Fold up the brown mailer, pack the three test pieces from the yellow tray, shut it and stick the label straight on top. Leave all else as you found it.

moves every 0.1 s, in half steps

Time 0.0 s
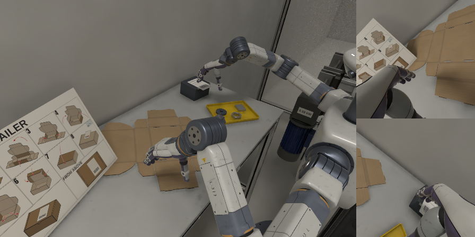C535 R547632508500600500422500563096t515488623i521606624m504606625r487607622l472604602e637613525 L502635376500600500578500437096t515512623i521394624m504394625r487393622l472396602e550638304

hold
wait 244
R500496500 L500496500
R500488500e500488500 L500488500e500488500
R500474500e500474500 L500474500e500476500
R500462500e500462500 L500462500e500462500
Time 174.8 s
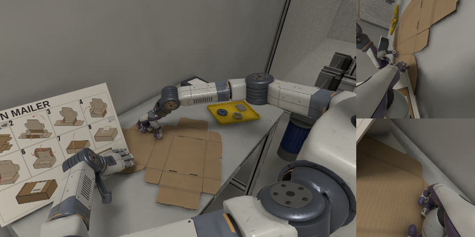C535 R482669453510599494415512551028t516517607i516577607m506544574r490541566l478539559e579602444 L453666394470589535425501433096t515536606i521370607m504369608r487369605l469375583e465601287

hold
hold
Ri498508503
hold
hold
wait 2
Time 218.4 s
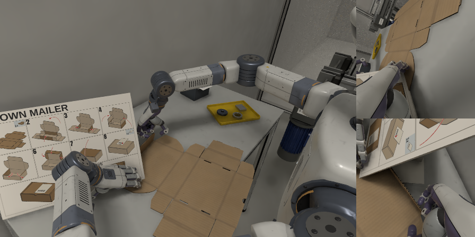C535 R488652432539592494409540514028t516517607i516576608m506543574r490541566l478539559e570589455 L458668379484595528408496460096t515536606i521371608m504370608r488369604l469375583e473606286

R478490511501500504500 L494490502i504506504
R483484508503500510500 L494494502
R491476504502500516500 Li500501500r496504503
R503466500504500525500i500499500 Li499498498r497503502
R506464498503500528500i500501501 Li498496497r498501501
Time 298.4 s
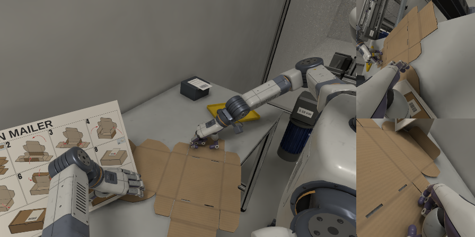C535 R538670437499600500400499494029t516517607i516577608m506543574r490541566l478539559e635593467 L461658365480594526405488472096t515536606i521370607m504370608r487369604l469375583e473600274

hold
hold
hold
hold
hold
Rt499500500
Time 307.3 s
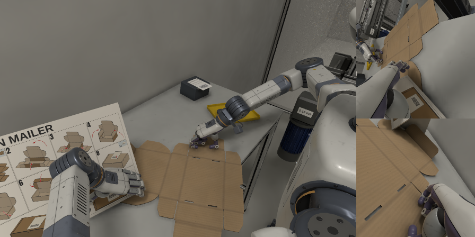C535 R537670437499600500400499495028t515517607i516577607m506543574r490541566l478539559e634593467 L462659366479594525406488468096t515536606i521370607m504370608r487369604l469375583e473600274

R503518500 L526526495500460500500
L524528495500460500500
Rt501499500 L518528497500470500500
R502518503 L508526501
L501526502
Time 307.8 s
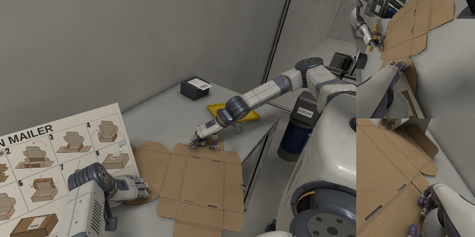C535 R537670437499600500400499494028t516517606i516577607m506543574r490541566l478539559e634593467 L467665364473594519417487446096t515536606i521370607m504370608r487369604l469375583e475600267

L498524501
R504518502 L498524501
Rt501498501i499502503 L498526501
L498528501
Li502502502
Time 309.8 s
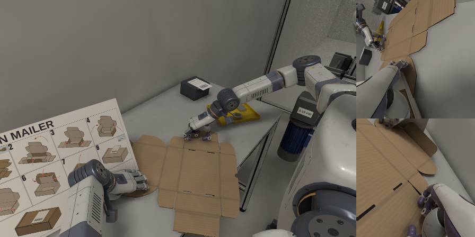C535 R531670450498600501401498489028t516517607i516576607m506543574r490541566l478539559e630592468 L465668374477595522419493442096t515536606i524367605m504369608r488369604l469375583e473605276

R485522539499496496500i498506503 L486520531i497513508
R483522540 L486522531493492510500i497513508r498500501
R483522540498496497500t499500500 L485522529493492510500i497513508
R483522540 L485522529492492509500i497513508
R485522539499496496500i498506503 L485522529492492509500
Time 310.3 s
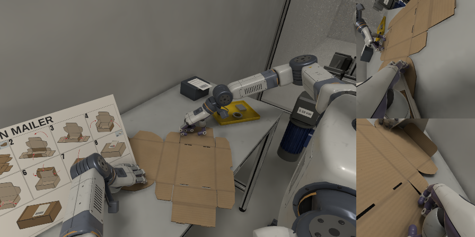C535 R527670458498600500401498486028t515517607i516577607m506543574r490541566l478539559e627592469 L464668380476595521420493440096t515536606i522369606m502371609r487369605l469375583e473605281

R485522539 L485522529492492509500i497514508m502500500
R485522539499496496500 L486522531492492509500
R485524539 L485522529492492509500r500500499
R485524539500496497500t500499500 L485522529492492509500i498514508m502500500
R483524538501496494500 L485522529492492509500i498514508r501500500
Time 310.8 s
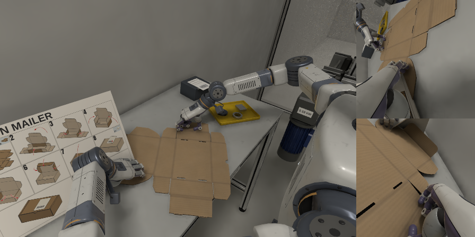C535 R523670466498600500402498482028t515517606i516578607m506543574r490541566l478539559e623593469 L462668385475595520423493437096t515536606i520370606m504370608r487369604l469375583e472605287

R485524539501496494500 L485522529492492509500i498514509r501500500
R483524540e473506500 L485524529492492509500
R483524540499498496500t500499500e473504500 L483524530492492509500i499513508m500499500
R485524539499496496500i499504503 L486524531492492509500i500513508
R483524538499496496500 L485524529492492509500
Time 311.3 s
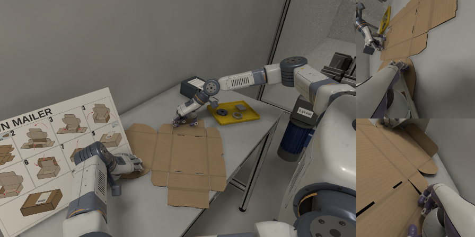C535 R519670474498600500402498479029t516517607i516578607m506543574r490541566l478539559e618594469 L461668391475595519425493434096t515536606i520370607m505369608r487369604l469375583e472606292

R482524539499496496500 L486524531492492509500i501513508m499500500
R482526539t500499500 L486524531492492509500
R483526538499496496500 L486524531
R485526536 L485524529492492509500
R485526536499496496500 L485526529
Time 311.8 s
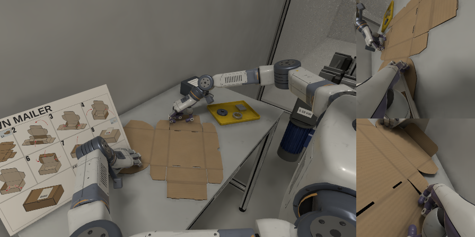C535 R515670481498600500403498476029t516517607i516578607m506543574r490541566l478539559e612597468 L459668397474595519427493432096t515536606i521371607m504369608r487369604l469375583e473606298

R489526528i498503503 Li500512507
L491526512
Rt500499500
L492526506489496508500
hold
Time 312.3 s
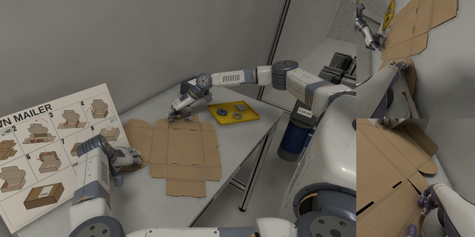C535 R514670483498600499403498476029t517517607i516577607m506543574r490541566l478539559e610598468 L459668399474595518428493431096t515536606i521371607m504369608r487369604l469375583e473607300

R500526507t499499500 Li501511507
hold
R500512507 L492516503e498484507
R500494507i499503503 L496504501e495478504
R499474506500500497500 L497490500e494474499
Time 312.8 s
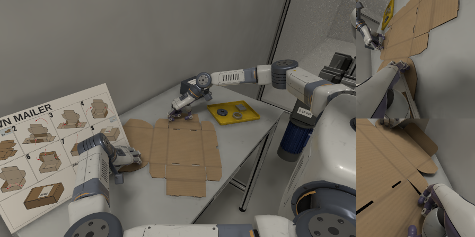C535 R514669484499600499403499475031t516516607i515580610m506543574r490541566l478539559e610597468 L459667399473595516428491431096t515536606i521372609m504369608r487369604l469375583e473605300

R498458504t500501500 L502480496i501510506
R497462500i500498499 L512474486
R499480498i501497498 L529470475i500499499
Ri501497498 L537470469i499491495
L543474465i499490494
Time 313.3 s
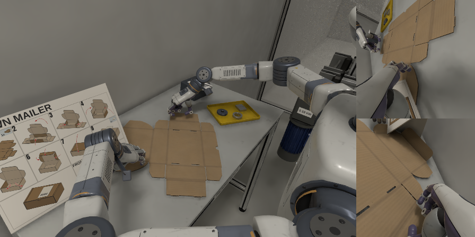C535 R514663484500600500403500476029t516517607i516577608m506543574r490541566l478539559e612594469 L464661394470594514429487431096t515536606i521375611m504369608r487369604l469375583e471600294

R500502500i500499499 L546476465i500493495
L547474462e497478457
L547474462i500499499e499478458
L547474462e499478463
L535482473
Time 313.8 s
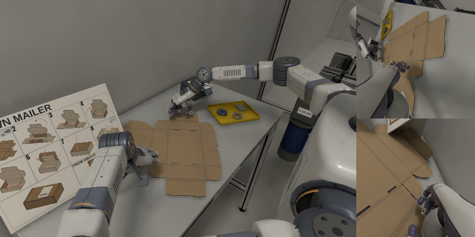C535 R514663484500600500403500476028t516517607i516577608m506543574r490541566l478539559e612594469 L476654384470594514429487431096t515536606i521370607m504369608r487369604l469375583e471595284

L518492487
hold
hold
hold
hold
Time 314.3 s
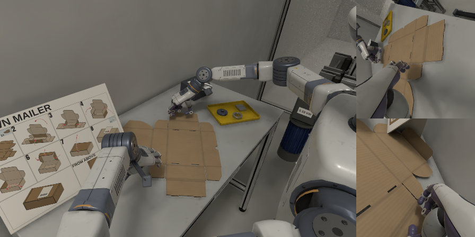C535 R514663484500600500403500476028t516517607i516577608m506543574r490541566l478539559e612594469 L477653384470594513429487431096t515536606i521370607m504369608r487369604l469375583e471594282

hold
hold
hold
hold
hold
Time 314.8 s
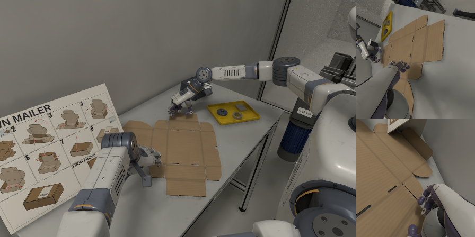C535 R514663484500600500403500476028t516517607i516577608m506543574r490541566l478539559e612594469 L477653384470594513429487431096t515536606i521370607m504369608r487369604l469375583e471594282

hold
hold
hold
hold
hold
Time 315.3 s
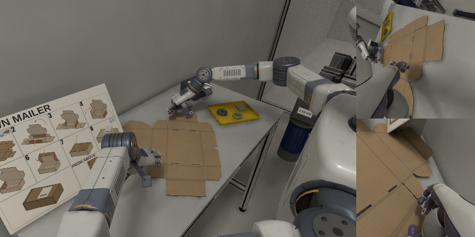C535 R514663484500600500403500476028t516517607i516577608m506543574r490541566l478539559e612594469 L477653384470594513429487431096t515536606i521370607m504369608r487369604l469375583e471594282

hold
hold
hold
hold
hold
hold
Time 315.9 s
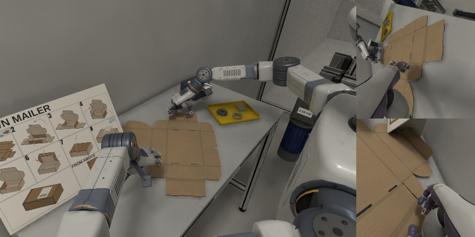C535 R514663484500600500403500476028t516517607i516577608m506543574r490541566l478539559e612594469 L477653384470594513429487431096t515536606i521370607m504369608r487369604l469375583e471594282

hold
hold
hold
hold
hold
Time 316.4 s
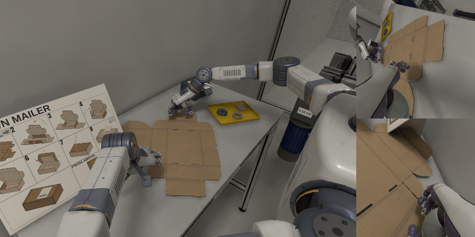C535 R514663484500600500403500476028t516517607i516577608m506543574r490541566l478539559e612594469 L477653384470594513429487431096t515536606i521370607m504369608r487369604l469375583e471594282

hold
hold
hold
hold
hold
